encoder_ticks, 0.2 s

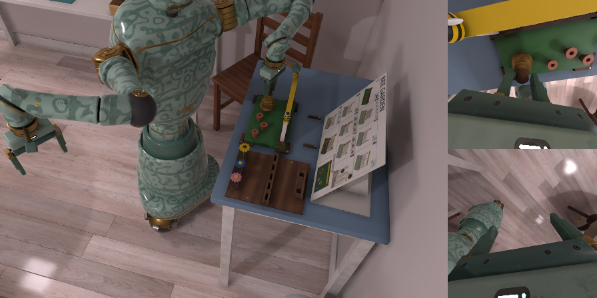R joints 114 10 70 113 27 126 9, 241 -565 227, 0 0 -100, 0 -100 0, 110. L joints 120 64 -107 138 126 -101 113, 361 245 101, -1 0 -100, 17 -99 0, 35. Torso joints 246. Base. Camera 1044 -649 1038, -47 45 -76, 67 74 3
3346,2164,2847,3330,2357,3484,2146,110,3414,2777,826,3620,3485,903,3338,35,246,0,0,2048

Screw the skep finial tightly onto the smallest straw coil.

3346,2164,2847,3330,2357,3484,2146,110,3443,2777,796,3624,3475,925,3584,34,246,0,0,2048
